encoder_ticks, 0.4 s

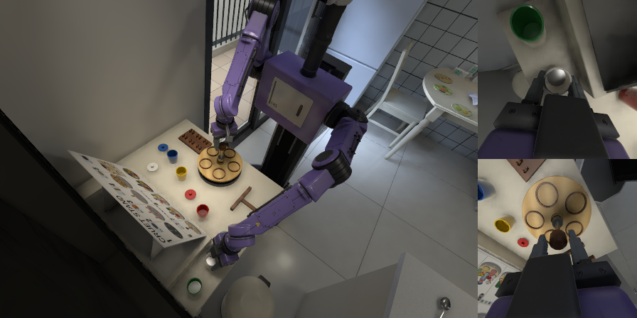R joints 162 -12 22 117 19 -48 145, 414 -86 171, 0 1 -100, -92 38 0, 44. L joints 101 15 32 51 -25 -44 -1, 717 207 39, 34 -16 -93, -42 -91 0, 47. Torso joints 718. Base. Camera 874 325 885, -51 -35 -79, -69 71 14
3886,1915,2296,3381,2261,1504,3695,44,3199,2219,2418,2632,1766,1550,2042,47,718,0,0,2048

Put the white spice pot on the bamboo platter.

3855,2029,2239,3320,2158,1419,3532,65,3391,2302,2372,2946,1697,1630,2018,37,717,0,0,2048
